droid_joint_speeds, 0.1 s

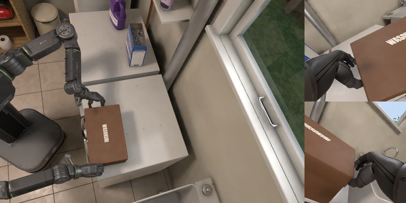R joints 86 21 -93 70 -107 26 -153, 688 25 122, 23 33 -92, 77 51 37, 34, tips 12 16 105, 18 62 105, 3 62 106, -10 63 102, -23 65 92. L joints 123 68 -129 128 52 -73 118, 497 301 122, 22 -20 -96, -69 -73 -1, 48, tips 11 -9 104, 17 -70 105, 3 -70 106, -11 -70 102, -23 -72 92. Torso joints 687. Camera 817 -84 1340, -5 44 -90, 86 47 19

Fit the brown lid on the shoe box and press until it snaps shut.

[-0.07, -0.02, -0.02, -0.03, -0.07, -0.06, 0.03, 0.57, 0.000, 0.000, 0.000, 0.000, 0.000, 0.000, 0.000, 0.000, 0.000, 0.000, 0.000, 0.000, 0.000, 0.000, 0.000, -0.10, 0.00, -0.02, -0.01, -0.11, 0.05, 0.06, 0.40, 0.000, 0.000, 0.000, 0.000, 0.000, 0.000, 0.000, 0.000, 0.000, 0.000, 0.000, 0.000, 0.000, 0.000, 0.000, 0.000]
